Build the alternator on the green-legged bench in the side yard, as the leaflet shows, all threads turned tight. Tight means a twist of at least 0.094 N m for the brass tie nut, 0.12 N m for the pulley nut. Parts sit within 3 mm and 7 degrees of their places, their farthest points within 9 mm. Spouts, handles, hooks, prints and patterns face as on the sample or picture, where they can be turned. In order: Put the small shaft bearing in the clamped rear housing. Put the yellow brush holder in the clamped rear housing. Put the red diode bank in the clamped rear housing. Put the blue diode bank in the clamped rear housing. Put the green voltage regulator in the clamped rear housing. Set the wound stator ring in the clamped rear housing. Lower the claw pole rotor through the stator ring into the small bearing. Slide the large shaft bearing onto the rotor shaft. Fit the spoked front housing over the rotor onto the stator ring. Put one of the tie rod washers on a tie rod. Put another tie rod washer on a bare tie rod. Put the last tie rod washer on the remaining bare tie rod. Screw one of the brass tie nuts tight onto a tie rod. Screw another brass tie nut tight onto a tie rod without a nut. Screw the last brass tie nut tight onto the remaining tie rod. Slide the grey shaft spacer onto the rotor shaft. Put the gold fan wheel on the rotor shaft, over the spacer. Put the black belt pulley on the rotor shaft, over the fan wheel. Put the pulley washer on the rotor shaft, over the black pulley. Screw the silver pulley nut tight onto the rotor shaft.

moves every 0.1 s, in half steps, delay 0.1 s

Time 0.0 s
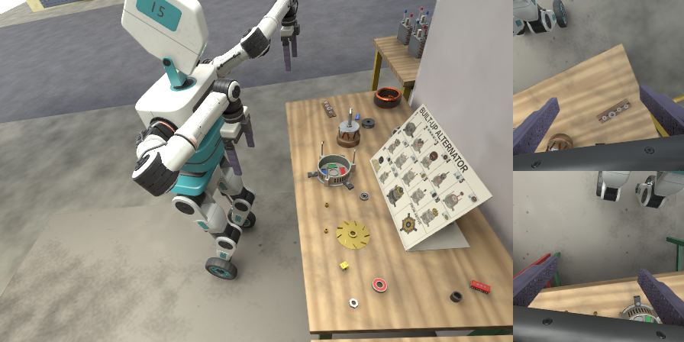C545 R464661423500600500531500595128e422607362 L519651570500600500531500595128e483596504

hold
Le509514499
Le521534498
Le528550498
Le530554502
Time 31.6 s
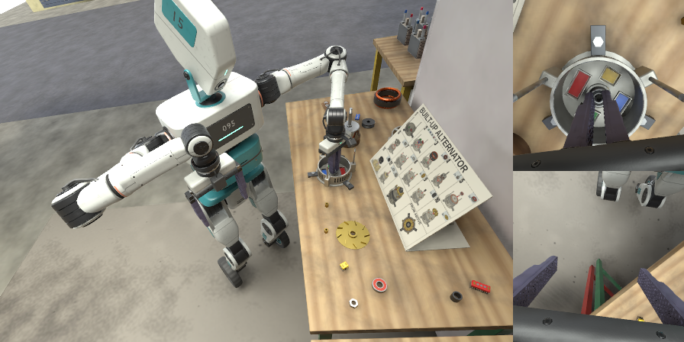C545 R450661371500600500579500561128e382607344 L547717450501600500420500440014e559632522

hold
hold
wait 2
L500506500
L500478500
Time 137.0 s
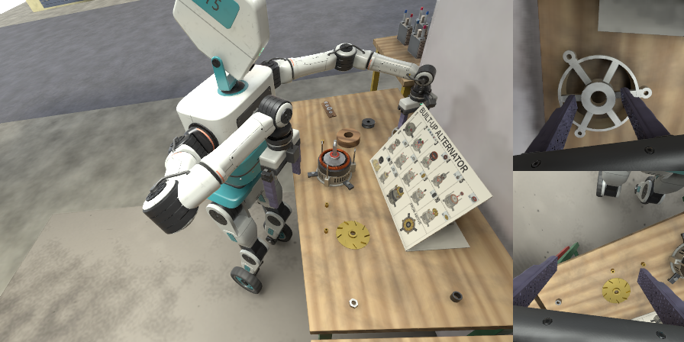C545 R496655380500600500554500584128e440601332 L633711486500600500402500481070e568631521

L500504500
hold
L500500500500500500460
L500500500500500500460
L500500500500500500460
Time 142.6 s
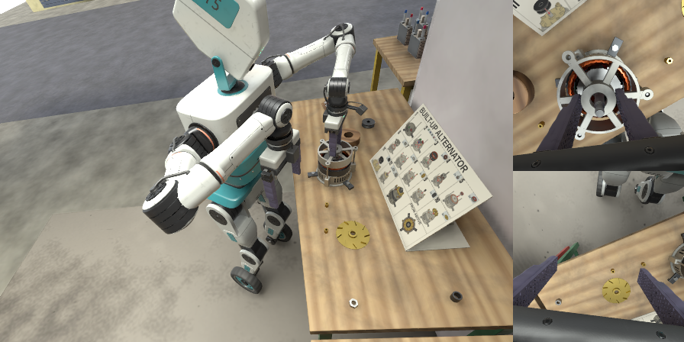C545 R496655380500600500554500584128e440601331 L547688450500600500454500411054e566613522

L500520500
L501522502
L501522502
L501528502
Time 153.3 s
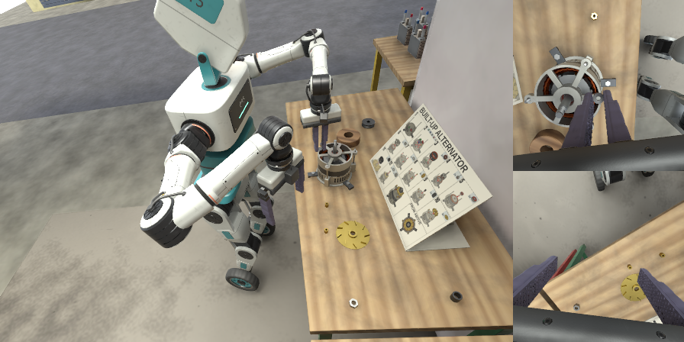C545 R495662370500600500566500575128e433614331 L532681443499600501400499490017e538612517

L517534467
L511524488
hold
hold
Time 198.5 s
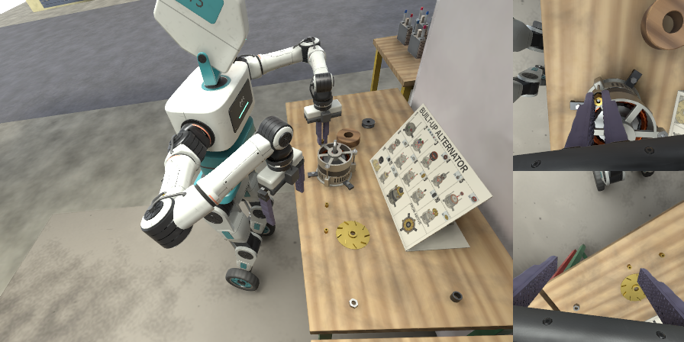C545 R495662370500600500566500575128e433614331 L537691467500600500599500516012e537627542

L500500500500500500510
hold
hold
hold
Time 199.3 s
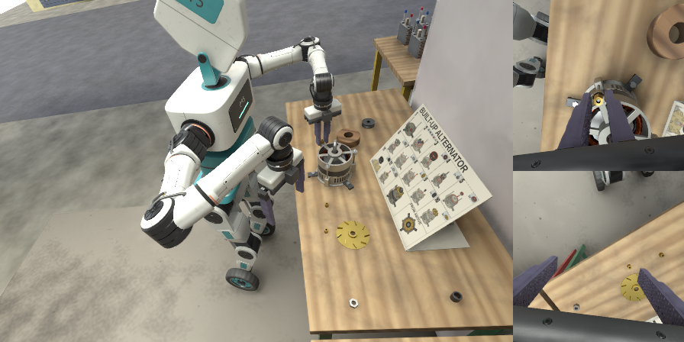C545 R495662370500600500566500575128e433614331 L537691467500600500592500538022e537627542

L500500500500394500500
L500500500500394500500e499494503
L498500501500394500500
L500500500500396500500
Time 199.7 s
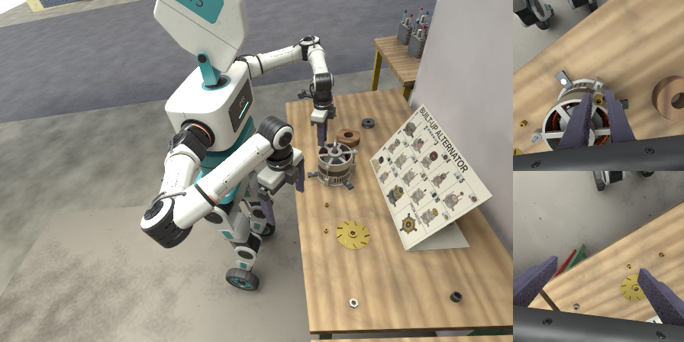C545 R495662370500600500566500575128e433614331 L537691467500600500546500589022e537626542

L500500500500396500500
L500500500500394500500e499494503
L500500500500394500500
L500500500500394500500
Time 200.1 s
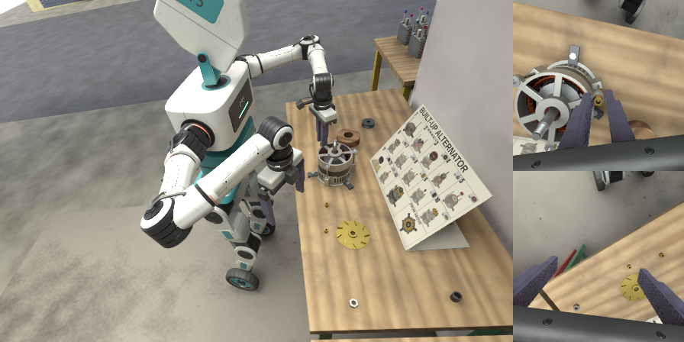C545 R495662370500600500566500575128e433614331 L537691467500600500458500591022e537625542

L500500500500394500500
L500500500500394500500e499494503
L500500500498396501500
L500498500500396500500
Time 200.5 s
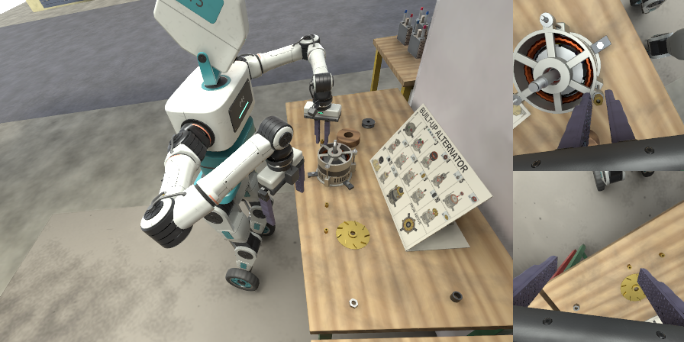C545 R495662370500600500566500575128e433614331 L537691467500600500406500533022e537624542

L500500500501394502500
L500500500500394500500e499490498
L500500500500394500500
L500498500500394500500
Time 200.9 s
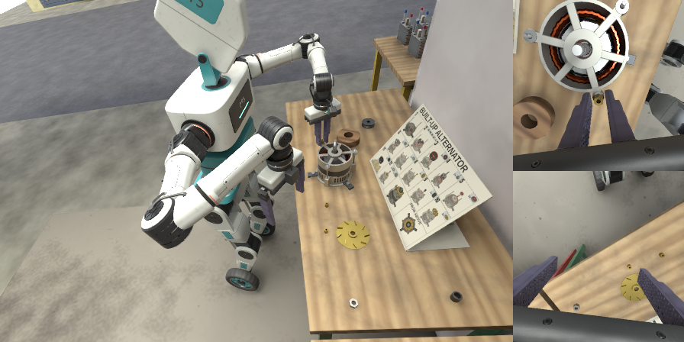C545 R495662370500600500566500575128e433614331 L537691467500600500411500455022e537623542

L500500500500394500500
L500500500500396500500
L500500500500396500500
L500500500500394500500e499490503
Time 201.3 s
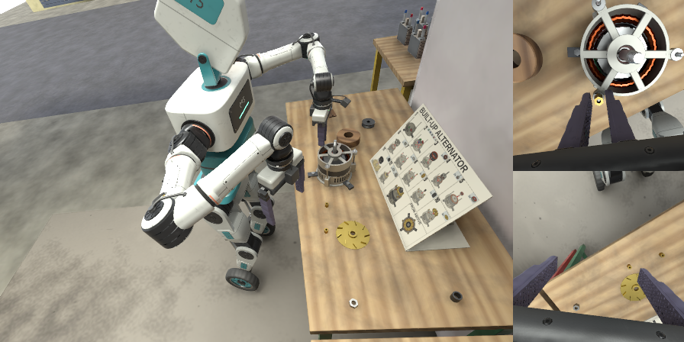C545 R495662370500600500566500575128e433614331 L537691467500600500461500408022e537623542

L500500500500394500500
L500500500501394502500
L500500500501402502500
L500500500500440500500
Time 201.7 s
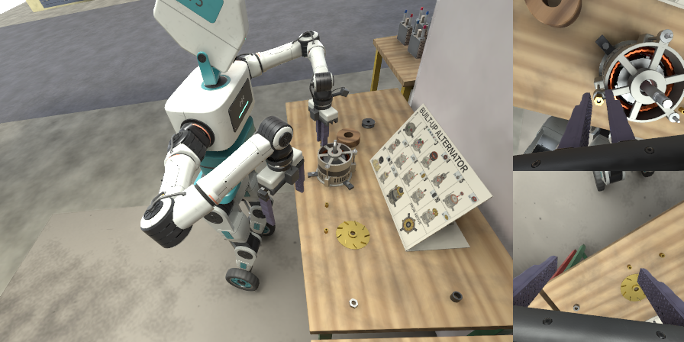C545 R495662370500600500566500575128e433614331 L537691467499600500548500412022e536621542

L500500500500480500500
hold
L500500500500500500478
hold
hold
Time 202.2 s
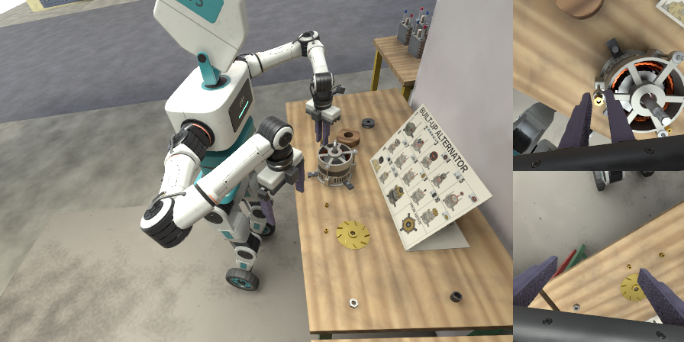C545 R495662370500600500566500575128e433614331 L537691467499600499563500422022e536621542

hold
hold
hold
L500500500500508500500
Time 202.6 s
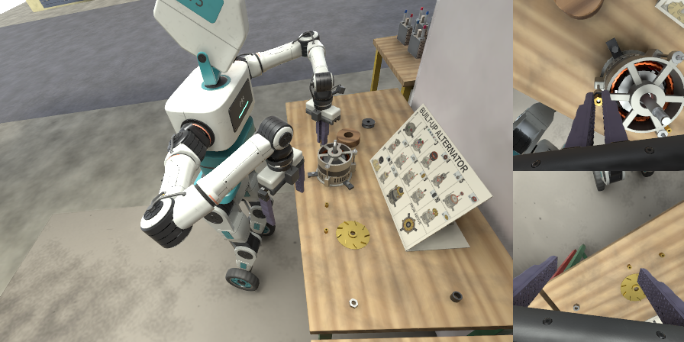C545 R495662370500600500566500575128e433614331 L537691467500600499563500422012e536621542

L500500500500544500500
L500500500500584500500
L500500500500602500500e500498500
L500500500500606500500
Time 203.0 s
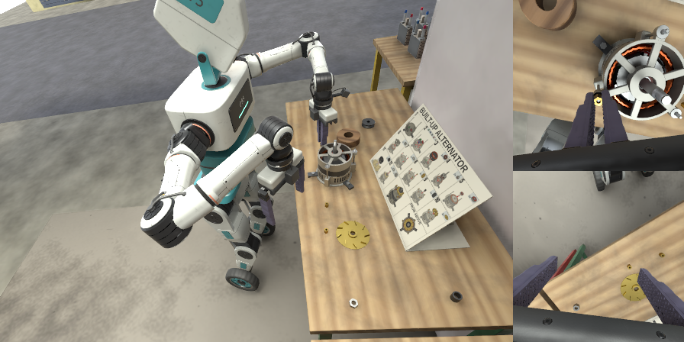C545 R495662370500600500566500575128e433614331 L537691467499600500534500406012e537622542

L500500500499606498500
L500500500499606498500
L500500500499606498500
L500500500500606500500
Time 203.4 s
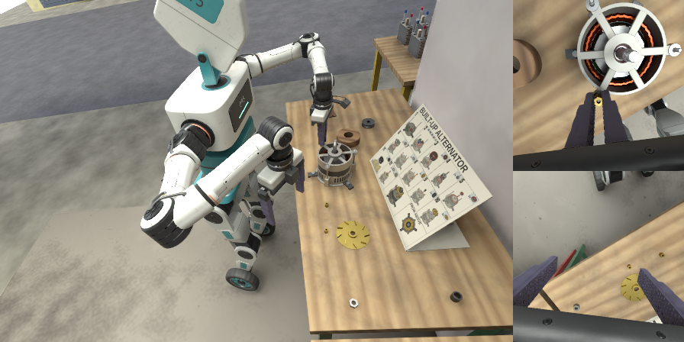C545 R495662370500600500566500575128e433614331 L537691467499600500447500415012e537622542

L500500500500606500500
L500500500499604498500e499502503
L500500500500604500500
L500500500500606500500
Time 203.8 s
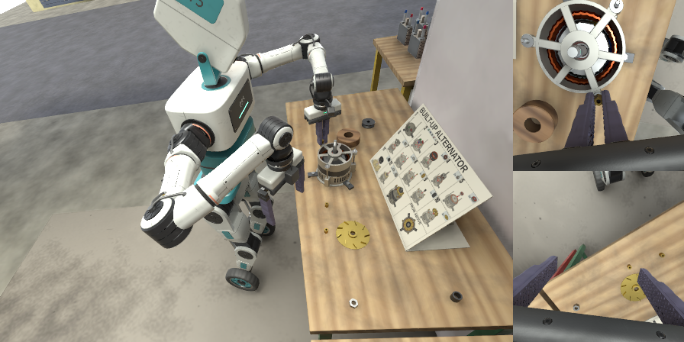C545 R495662370500600500566500575128e433614331 L537691467500600500402500479012e537624542

L500500500498606501500
L501500502498606501500e499500506
L501500502500606500500
L501500502500606500500
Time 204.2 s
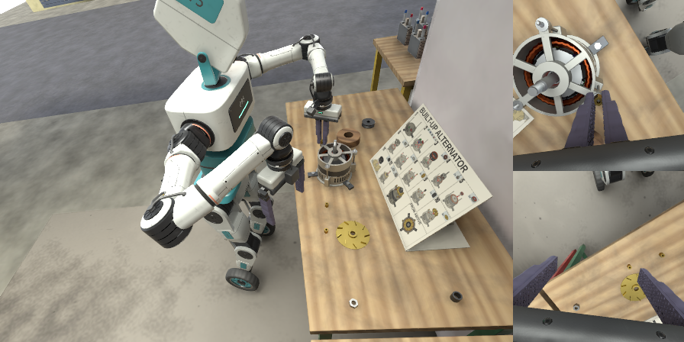C545 R495662370500600500566500575128e433614331 L537691467500600500418500557012e537624542

L500500500500606500500
L500500500500606500500
L500500500500606500500
L500500500500606500500
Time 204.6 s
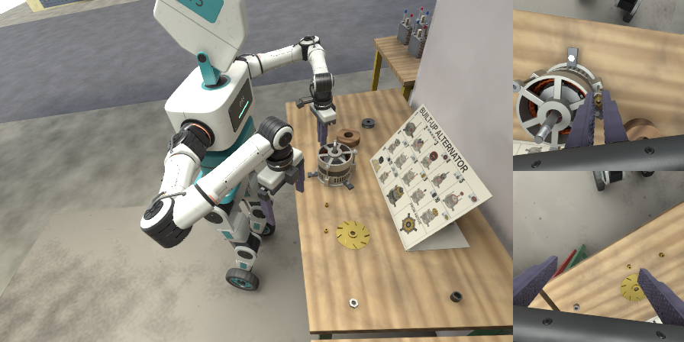C545 R495662370500600500566500575128e433614331 L537691467500600500484500599012e537625542

L500500500498606501500e499498506
L500500500498606501500
L500500500499604498500
L500500500499604498500
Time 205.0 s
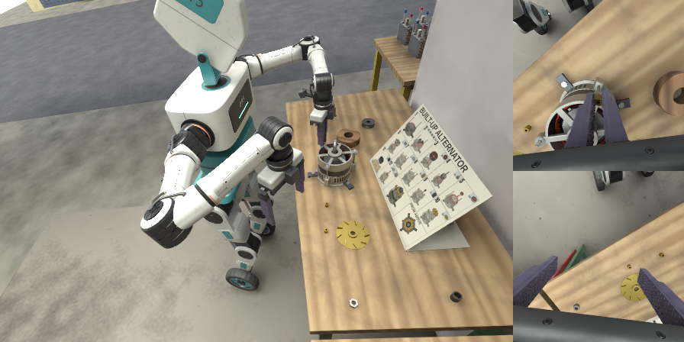C545 R495662370500600500566500575128e433614331 L537691467499600500560500580012e537626542

L500500500500606500500
L500500500500600500500
L500500500500562500500
hold
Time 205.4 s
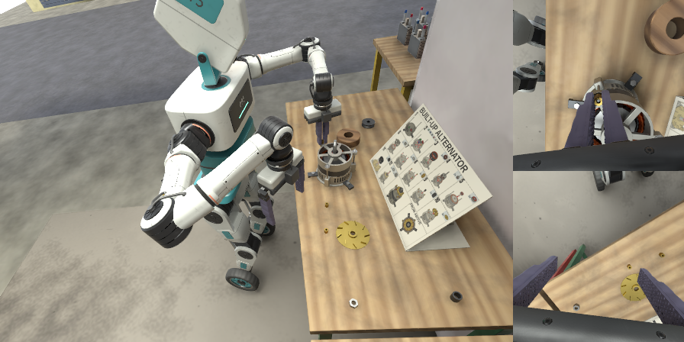C545 R495662370500600500566500575128e433614331 L537691467500600500598500518012e537627542

hold
hold
L500500500500500500510
hold
hold
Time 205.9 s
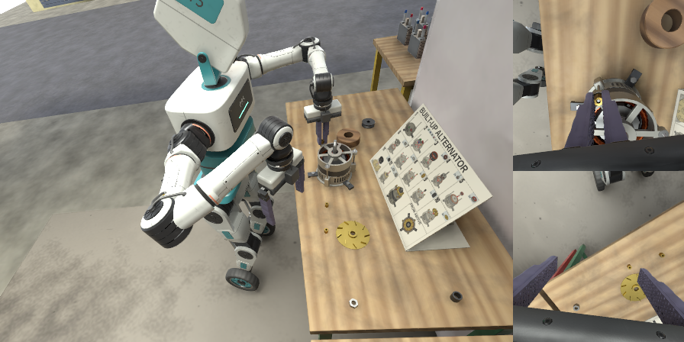C545 R495662370500600500566500575128e433614331 L537691467500600500599500515013e537627542

hold
L500500500500476500500
L500500500500434500500e499494503
L500500500500404500500
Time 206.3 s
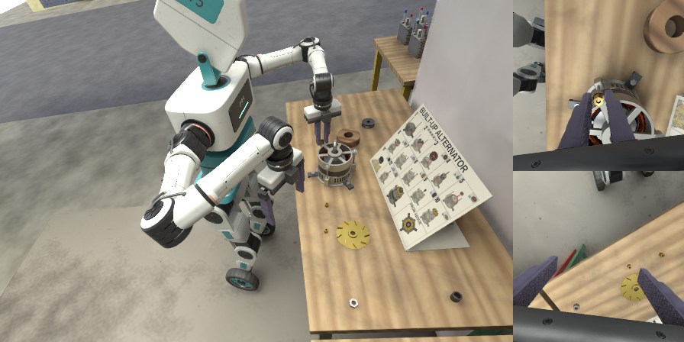C545 R495662370500600500566500575128e433614331 L537691467500600500596500529022e537627542

L500500500500396500500
L500500500500394500500
L500500500500394500500e499494503
L500500500500394500500
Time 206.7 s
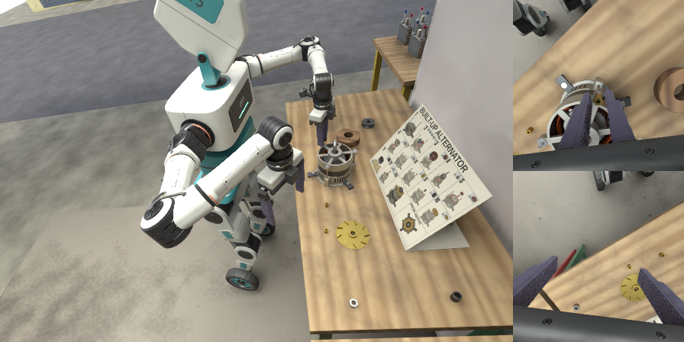C545 R495662370500600500566500575128e433614331 L537691467500600500547500588022e537626542

L500500500500394500500
L500500500500394500500
L500500500500396500500e499494503
L500500500500396500500
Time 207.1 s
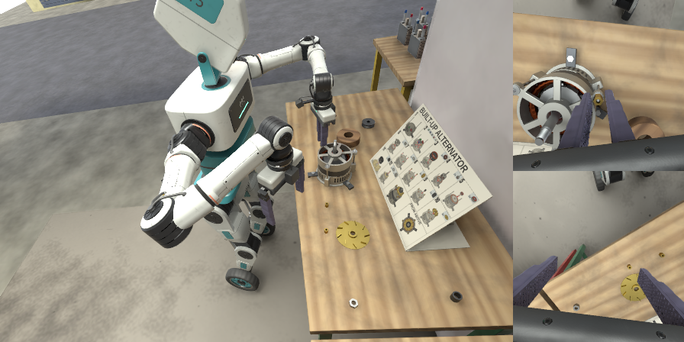C545 R495662370500600500566500575128e433614331 L537691467500600500478500598022e537626542

L500500500500394500500
L500500500498394501500
L500500500498394501500e499494498
L500500500500394500500
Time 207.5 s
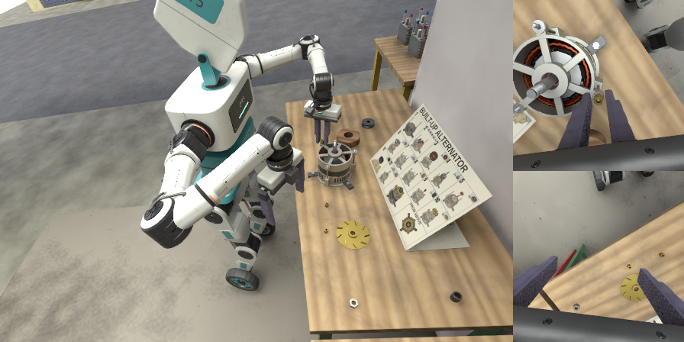C545 R495662370500600500566500575128e433614331 L537691467500600500415500552022e537625542

L500500500500394500500
L500500500500396500500
L500500500501396502500
L500500500501394502500e500492500
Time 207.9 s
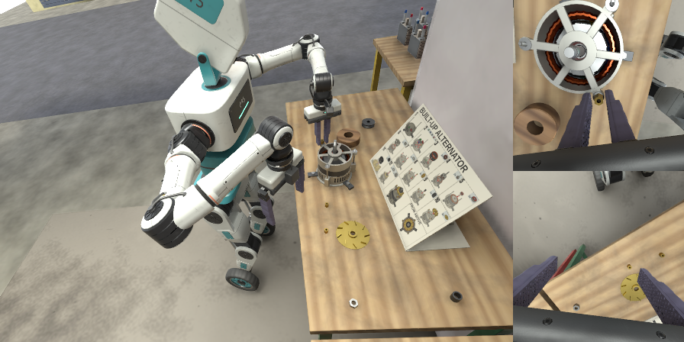C545 R495662370500600500566500575128e433614331 L537691467500600500406500465022e537624542

L500500500500394500500
L500500500500394500500
L500500500500394500500
L500500500500394500500
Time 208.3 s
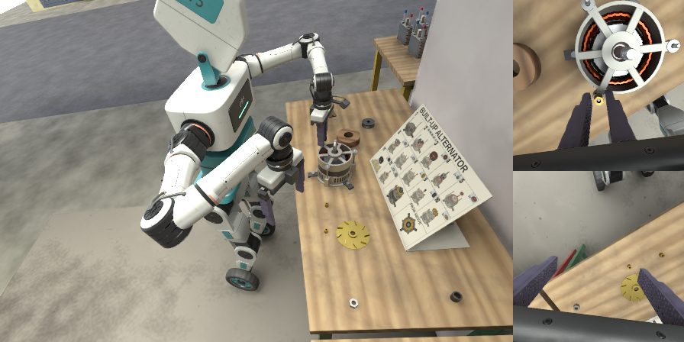C545 R495662370500600500566500575128e433614331 L537691467499600500461499408022e537623542

L500500500502394499500e500492500
L500500500502396499500
L499500498500396500500
L500500500500418500500
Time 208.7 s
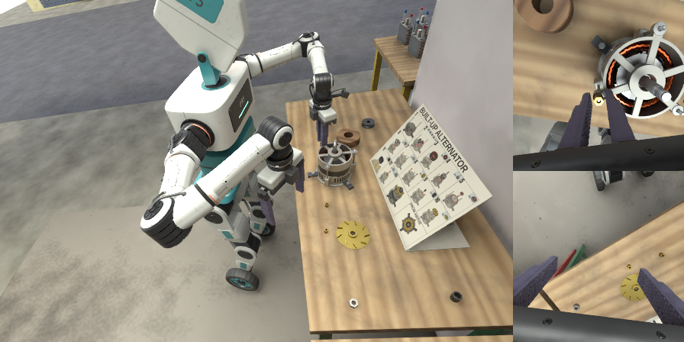C545 R495662370500600500566500575128e433614331 L537691467500600500530500404022e537622542

L501500502501460502500e499490498
L500500500
hold
L500500500500502500478
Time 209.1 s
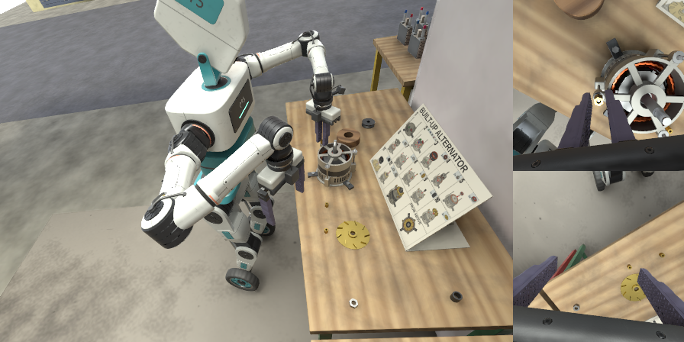C545 R495662370500600500566500575128e433614331 L537691467499600500563500422022e536621542

hold
hold
hold
hold
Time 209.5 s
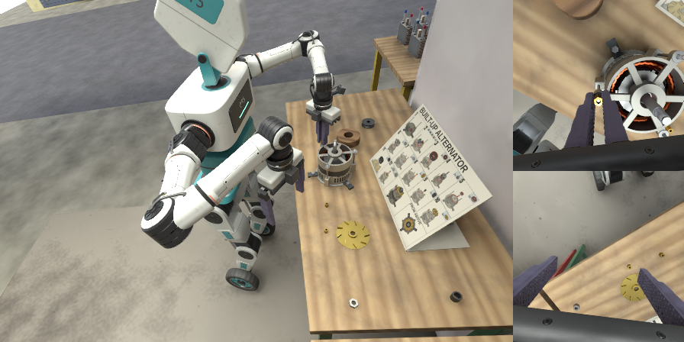C545 R495662370500600500566500575128e433614331 L537691467500600500562500422012e536621542

hold
L500500500500522500500
L500500500500566500500
L500500500500594500500
L500500500498602501500
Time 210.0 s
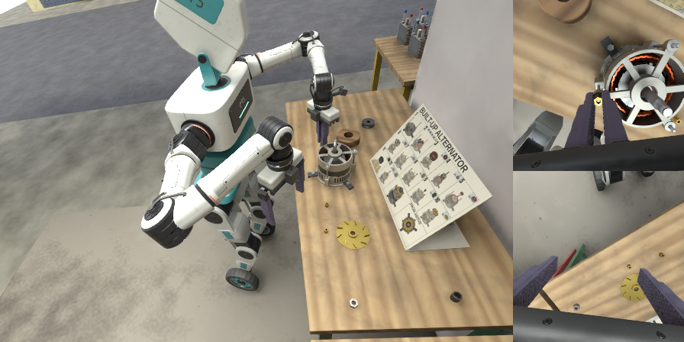C545 R495662370500600500566500575128e433614331 L537691467500600500542500409012e537621542

L500500500498604501500
L500500500500604500500
L500500500499604498500
L498500501497604499500e498498501
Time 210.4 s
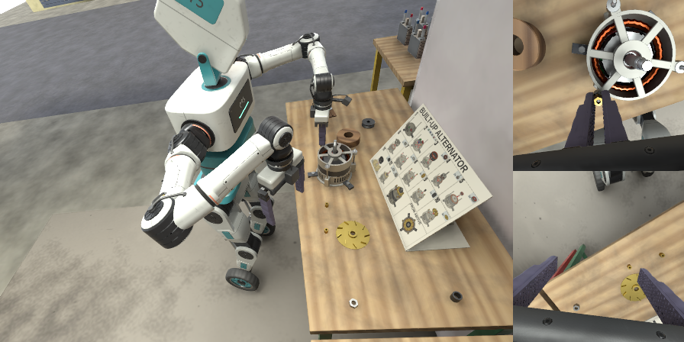C545 R495662370500600500566500575128e433614331 L537691467500600500466500406012e537623542

L498500501500604500500
L498500501500604500500
L500500500500604500500
L500500500500604500500
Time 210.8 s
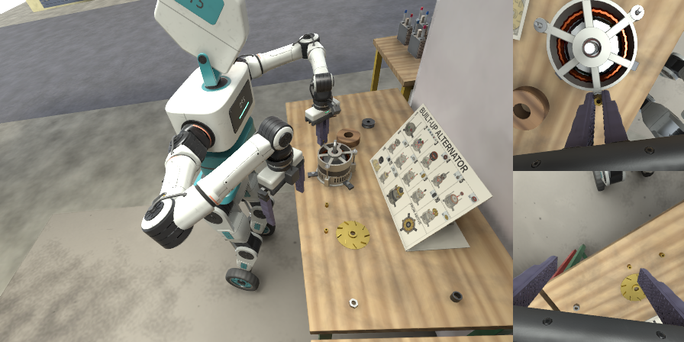C545 R495662370500600500566500575128e433614331 L537691467500600500409500458012e537623542

L500500500500604500500
L501500502500604500500e500500500
L501500502500604500500
L501500502498604501500
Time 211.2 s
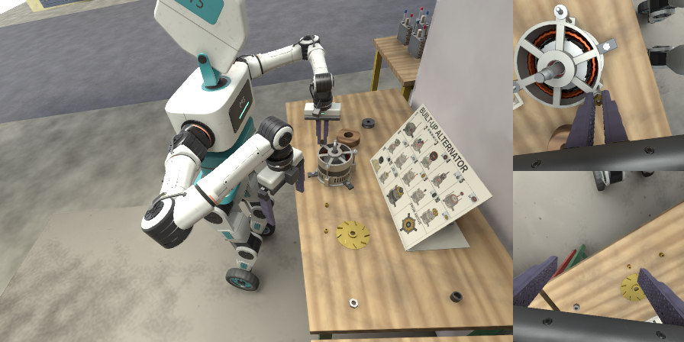C545 R495662370500600500566500575128e433614331 L537691467500600500407500536012e537624542

L501502502498604501500
L501502502500604500500
L501502502499582498500e499494498
L500500500499538498500
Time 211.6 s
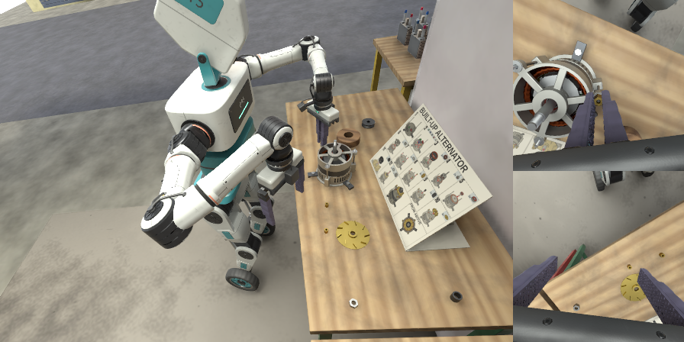C545 R495662370500600500566500575128e433614331 L537691467499600500460500592012e537626542

L501500502500510500500
hold
hold
hold
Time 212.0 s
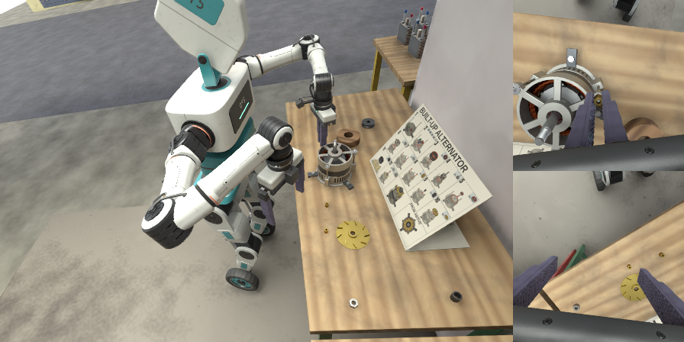C545 R495662370500600500566500575128e433615331 L537691467500600500477500597012e537625542

L500500500500498500510
L500500500500498500508
hold
hold
hold
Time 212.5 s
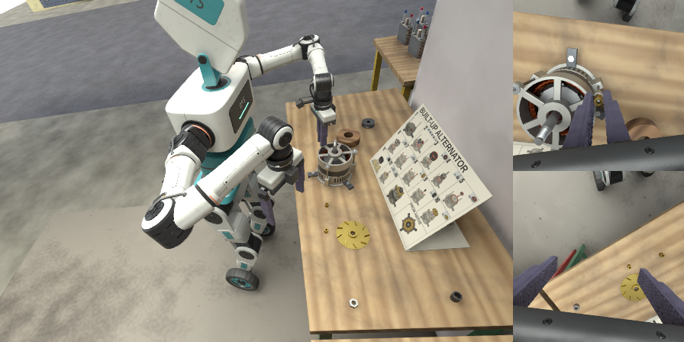C545 R495662370500600500566500575128e433614331 L537691467500600500476500597022e537625542

hold
R507512507500494500460 L501488502
R521532520500482500460e521494503 L501464504500496500500
R536552536500472500460 L504448524500488500500
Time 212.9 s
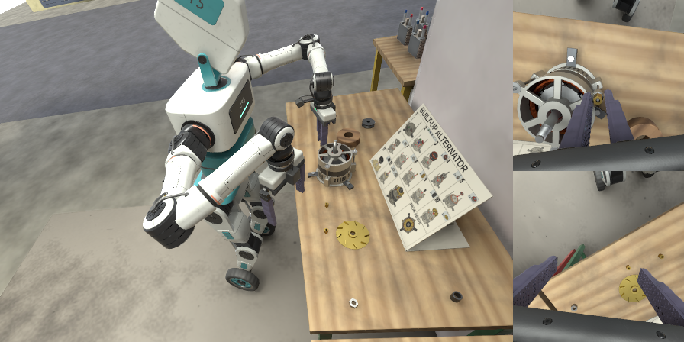C545 R496664371500600500563500577127e434615331 L537689467500600500476500597020e537624542

R549564551500466500460 L503444555500478500500
R557570560500464500460 L505446579500470500500
R559568564500462500460 L505452590500466500500
R559568564501462497460 L506456595501466502500
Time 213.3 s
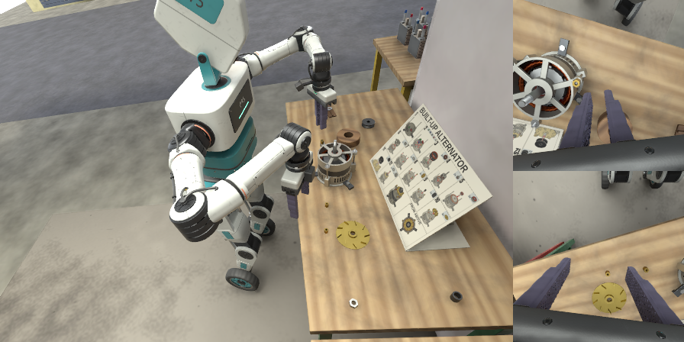C545 R507679383499600500541501591080e448615334 L538677480500600499458501591020e533619552

R561570563501464497460 L506460595501466502500
R561570563502464499480e580518540 L506462595501466502500
R561570563502462499500 L507462597503466501500
R559572559501462497500 L505466583503468501500
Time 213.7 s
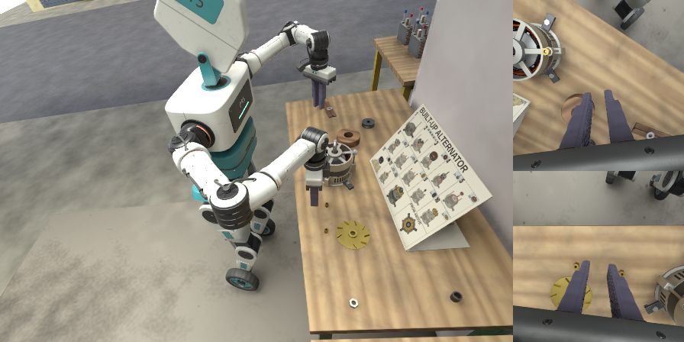C545 R518692395499600500517500599028e466619342 L539669499500600499438501579020e522618570

R558574558501464497500 L504472560500470500500
R547570545501468497500 L502482535501478502500
R532558529501474497500 L502492513503490501500
R517538515501482497500
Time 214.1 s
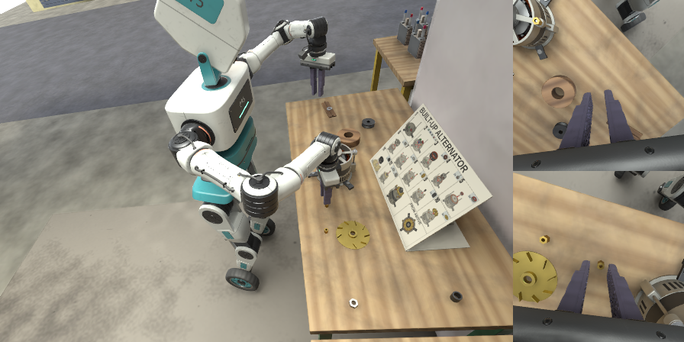C545 R531710408499600500487500599028e481626353 L540663513499600499422500563020e513619579

R506516506
L500500500500500500500
hold
hold
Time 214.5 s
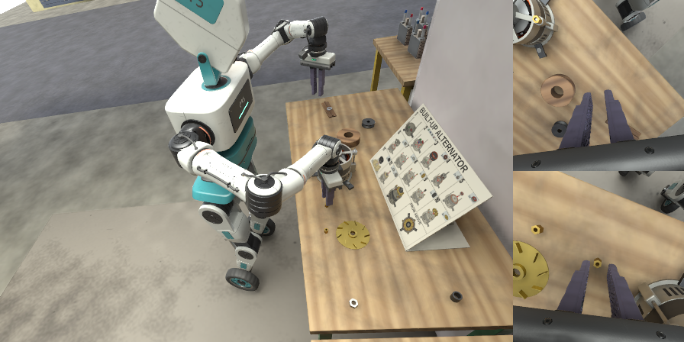C545 R532713409500600500482500598028e483629355 L540663513500600500422500563020e514619579

hold
R498512497
R497522495
R498524497
R500520500
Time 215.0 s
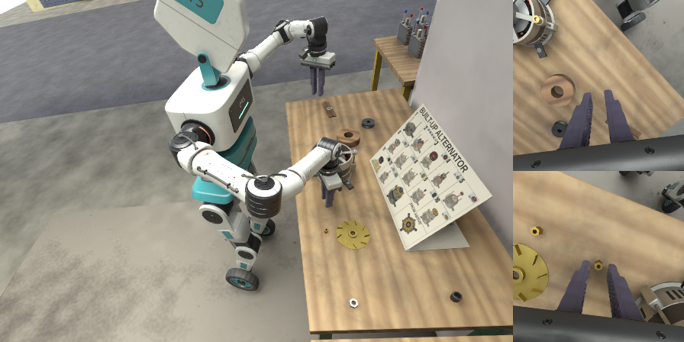C545 R532715409500600500482500598028e483630355 L540663513500600500422500563020e514619579

R501518502
R500518500
R499512498
R500504500
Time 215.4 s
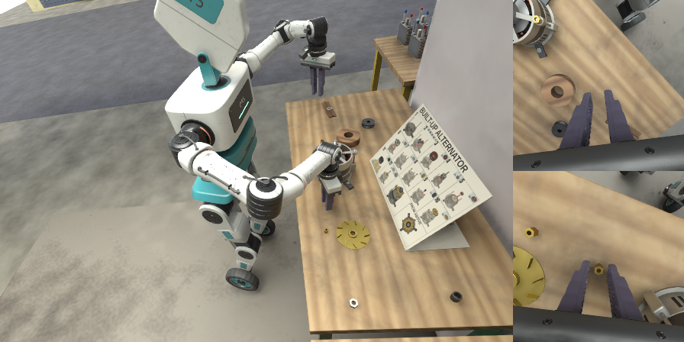C545 R532719409500600500482500598028e483633355 L540663513500600500422500563020e514619579

hold
R500500500500500500472
hold
hold
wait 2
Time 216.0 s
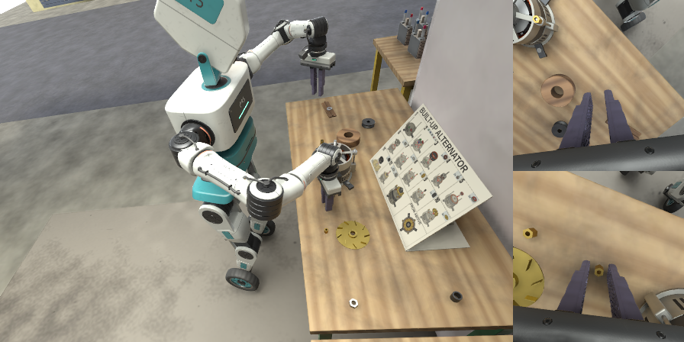C545 R532721409500600500482500598020e483633355 L540663513500600500422500563020e514619579

hold
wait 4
R500478500500498500500
R501452502500494500500
R502432506499484503500
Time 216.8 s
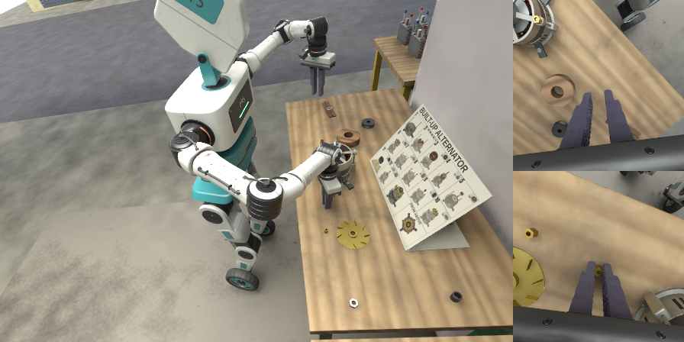C545 R532719409500600500481500598012e483632355 L540663513500600500422500563020e514619579

R502422513499474503500e503454505
R504414524500470500500
R506412534500468500500
R510416547500468500500
